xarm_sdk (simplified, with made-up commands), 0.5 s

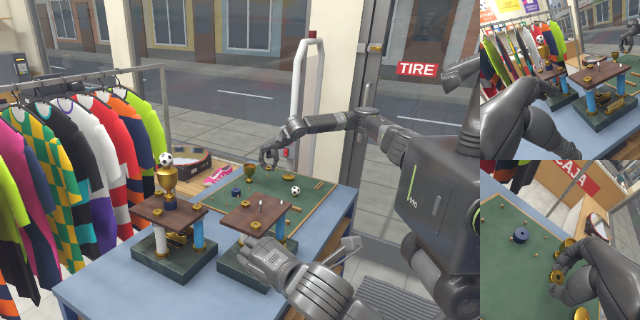R 404 -534 1032, 1 -1 -100, 80 -60 1, 18, tips 15 28 124, 23 61 125, 5 62 125, -10 43 56, -22 41 51. L 475 173 1138, -10 -56 -82, -64 67 -38, 96, tips 15 12 123, 21 -106 124, 4 -106 125, -13 -107 122, -28 -104 102. Base. Camera 563 691 1606, -3 -91 -40, -100 3 0
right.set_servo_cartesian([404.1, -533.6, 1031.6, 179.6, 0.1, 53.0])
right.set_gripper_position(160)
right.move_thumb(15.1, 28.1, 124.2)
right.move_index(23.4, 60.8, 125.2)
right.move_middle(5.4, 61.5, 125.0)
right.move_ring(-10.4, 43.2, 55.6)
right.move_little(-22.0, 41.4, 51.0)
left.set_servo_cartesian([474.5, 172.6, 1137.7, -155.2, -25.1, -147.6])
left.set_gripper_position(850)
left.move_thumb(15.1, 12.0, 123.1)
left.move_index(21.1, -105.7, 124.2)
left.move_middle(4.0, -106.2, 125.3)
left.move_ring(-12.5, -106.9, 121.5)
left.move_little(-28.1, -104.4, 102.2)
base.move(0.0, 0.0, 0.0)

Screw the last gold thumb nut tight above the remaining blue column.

right.set_servo_cartesian([405.3, -410.0, 1070.8, 179.9, 0.2, 68.6])
right.set_gripper_position(31)
right.move_thumb(16.4, 47.1, 118.2)
right.move_index(21.8, 51.2, 122.1)
right.move_middle(5.3, 52.0, 120.9)
right.move_ring(-10.7, 43.6, 55.4)
right.move_little(-21.2, 40.6, 51.7)
left.set_servo_cartesian([474.7, 173.0, 1138.3, -155.2, -25.1, -147.6])
base.move(-0.1, 0.2, 0.0)
